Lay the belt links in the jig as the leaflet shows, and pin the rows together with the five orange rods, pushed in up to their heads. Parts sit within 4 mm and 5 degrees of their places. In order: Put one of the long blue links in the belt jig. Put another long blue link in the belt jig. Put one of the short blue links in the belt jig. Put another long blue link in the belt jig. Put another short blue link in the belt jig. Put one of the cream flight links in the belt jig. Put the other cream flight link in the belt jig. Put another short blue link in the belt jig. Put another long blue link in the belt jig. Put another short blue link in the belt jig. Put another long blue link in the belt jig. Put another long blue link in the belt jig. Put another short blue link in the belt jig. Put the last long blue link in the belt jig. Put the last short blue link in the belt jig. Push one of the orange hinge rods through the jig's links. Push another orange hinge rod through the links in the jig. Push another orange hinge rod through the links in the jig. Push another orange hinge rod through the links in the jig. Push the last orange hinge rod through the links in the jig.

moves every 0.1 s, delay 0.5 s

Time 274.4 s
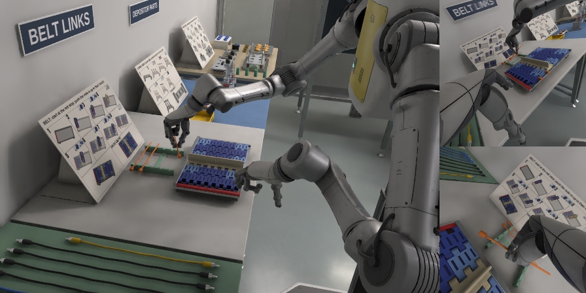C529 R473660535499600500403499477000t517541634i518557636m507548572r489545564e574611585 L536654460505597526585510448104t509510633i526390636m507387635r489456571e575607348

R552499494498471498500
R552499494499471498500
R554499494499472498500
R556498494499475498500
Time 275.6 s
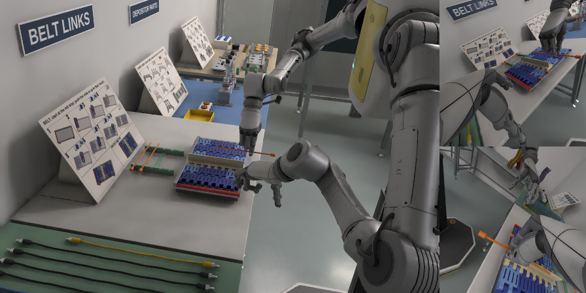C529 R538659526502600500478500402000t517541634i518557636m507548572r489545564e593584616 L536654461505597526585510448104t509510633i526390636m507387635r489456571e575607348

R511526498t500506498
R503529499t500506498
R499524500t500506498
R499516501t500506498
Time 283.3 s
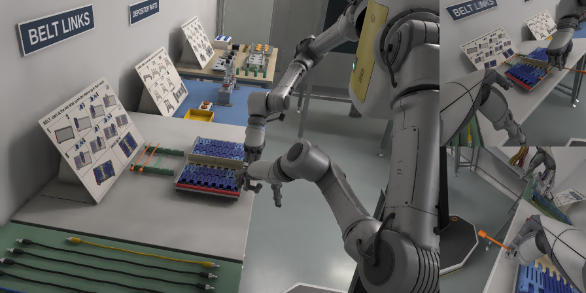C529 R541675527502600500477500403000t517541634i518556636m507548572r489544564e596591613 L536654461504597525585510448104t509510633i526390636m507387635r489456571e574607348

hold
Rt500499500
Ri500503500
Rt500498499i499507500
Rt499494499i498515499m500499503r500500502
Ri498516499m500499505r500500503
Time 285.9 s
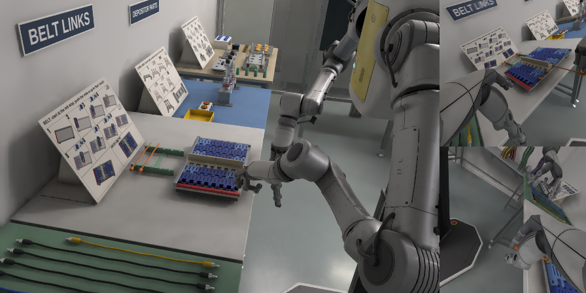C529 R563674526501600501461501408006t516535634i517566636m507547580r489543571e623595613 L536654461504597525585510448104t509510633i526390635m507387635r489456571e574607348

R475499504
R477499504
R483499503
R490499502
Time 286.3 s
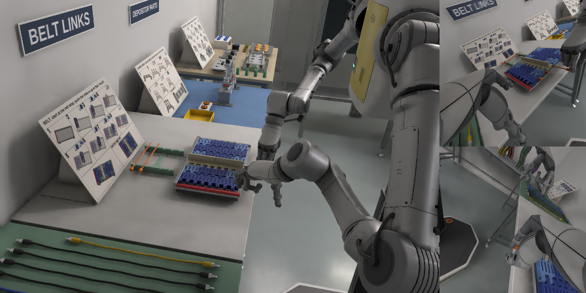C529 R552674528501600501461501408006t516535634i517566636m507547580r489543571e613594613 L536654461504597525585510448104t509510633i526390636m507387635r489456571e574607348

hold
R500499500
hold
hold
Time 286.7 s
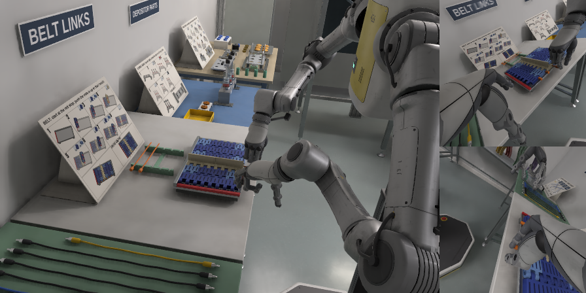C529 R541674531501600501461501408006t516535634i517566636m507547580r489543571e604593613 L536654461504597525585510448104t509510633i526390635m507387635r489456571e574607348

R504492499
R506484499
R501480500
R493481502
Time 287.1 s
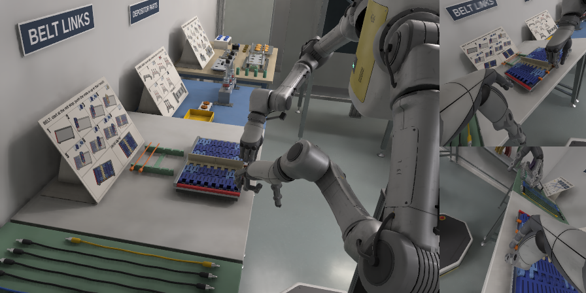C529 R538674531501600501461501408006t516535634i517566636m507547580r489543571e602592613 L536654461504597525585510448104t509510633i526390635m507387635r489456571e574607348

R480487507500502500500
R468495511500506500500
R456500514499513500500
R449500517499521501500
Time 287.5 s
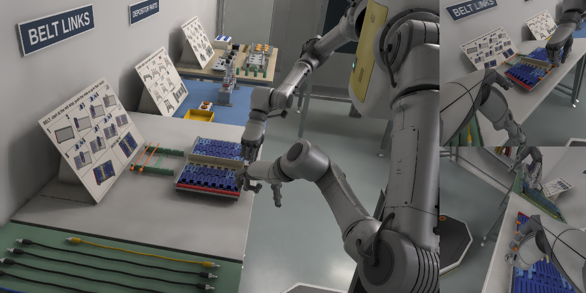C529 R539671531501600501461501408006t516535634i517566636m507547580r489543571e602591614 L536654461505597525585510448104t509510633i526390635m507387635r489456571e574607348

R446500518500526501500
R446500516501528501500
R444500513501529501500
R443500510501530501500
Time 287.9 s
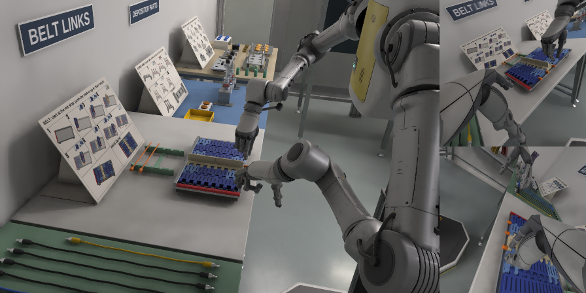C529 R529666535501600500456501410006t516535634i517566636m507547580r489543571e596588615 L536654461504597525585510448104t509510633i526390635m507387635r489456571e574607348

R442501506501530502500
R442501502501530502500
R442500497501530502500
R442500494501530502500
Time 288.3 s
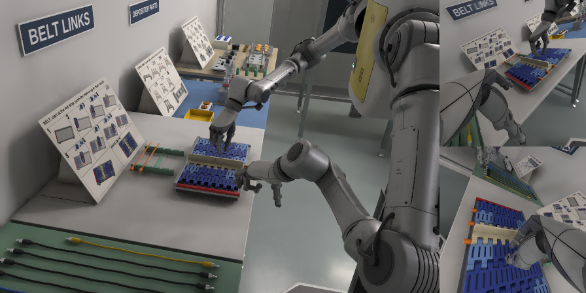C529 R506667542501600499426500432006t516535634i517566636m507547580r489543571e592598607 L536654461504597525585510448104t509510633i526390635m507387635r489456571e575607348

R442500491502530501500
R444500489502528501500
R448501489502521502500
R455503490502514502500
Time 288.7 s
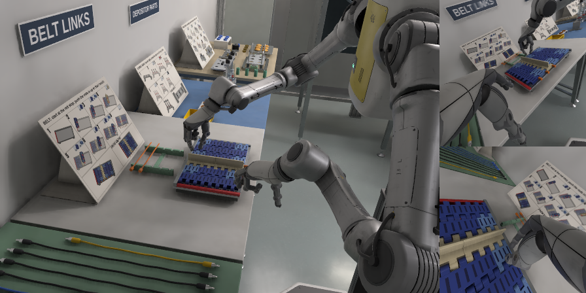C529 R481667545501600498405500469006t516535634i517566636m507547580r489543571e581610590 L536654461504597525585510448104t509510633i526390635m507387635r489456571e574607348

R468505494
R480507496501503501500
R492505499
R498501500
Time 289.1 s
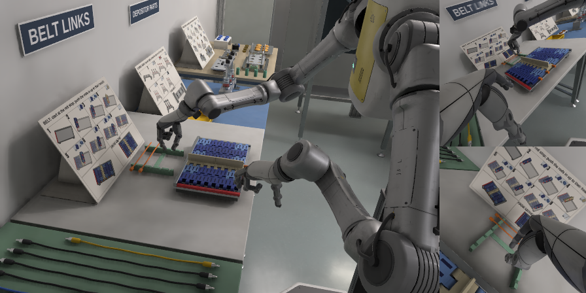C529 R459668542501600498400501506006t516535634i517566636m507547580r489543571e567614573 L536654460504597525585510448104t509510633i526390635m507387635r489456571e575607348

hold
hold
hold
hold
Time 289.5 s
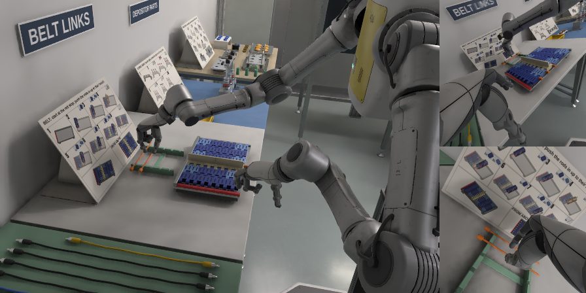C529 R444670539501600499402501518006t516535634i517566636m507547580r489543571e554611560 L536654460504597526585510448104t509510633i526390635m507387635r489456571e575607348

hold
hold
hold
R502504501
R502510501
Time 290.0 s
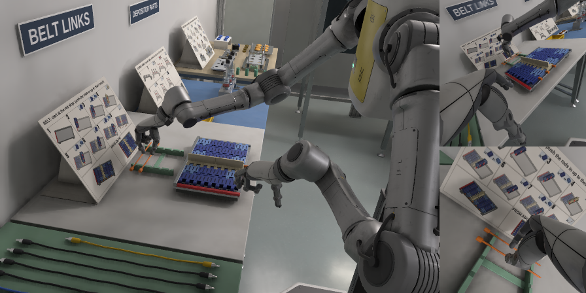C529 R443671539500600500402500519006t516535634i517566636m507547580r489543571e553611559 L536654460505597526585510448104t509510633i526390636m507387635r489456571e575607348

R502513500500499500500
R502513500
R502511501
R501508501
R501504500
hold
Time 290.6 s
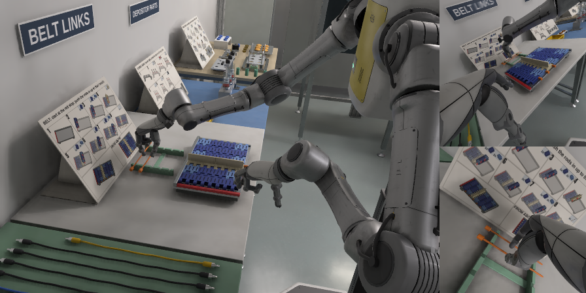C529 R444675539500600500402500518006t516535634i517566636m507547580r489543571e553611557 L536654460504597526585510448104t509510633i526390635m507387635r489456571e575607348

hold
hold
hold
R501499500t500503500i500495500
